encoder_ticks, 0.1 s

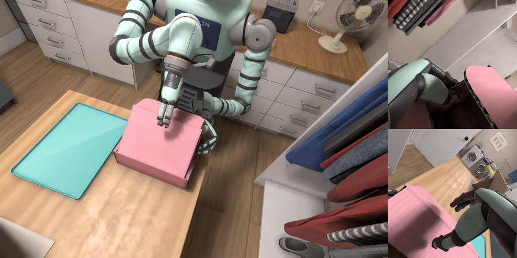R joints 90 7 -35 85 79 -141 112, 556 91 1024, 8 1 -100, 99 7 8, 65, tips 12 0 104, 18 78 105, 3 78 105. L joints 23 12 -22 119 -35 -76 172, 570 190 939, 97 -24 9, -25 -96 9, 0, tips 14 -32 104, 19 -42 105, 3 -45 105. Torso joints 171. Base. Camera 876 224 1439, -59 -11 -80, -36 92 14
3078,2129,1646,3016,2945,439,3320,65,12,0,104,18,78,105,3,78,105,2313,2187,1798,3405,1652,1187,4007,0,14,-32,104,19,-42,105,3,-45,105,171,0,0,2048

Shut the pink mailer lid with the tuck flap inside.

3106,2144,1621,2953,3049,442,3352,65,12,0,104,18,78,105,4,78,105,2313,2188,1798,3406,1654,1188,4006,0,13,-49,98,17,-33,102,4,-39,103,171,0,0,2048
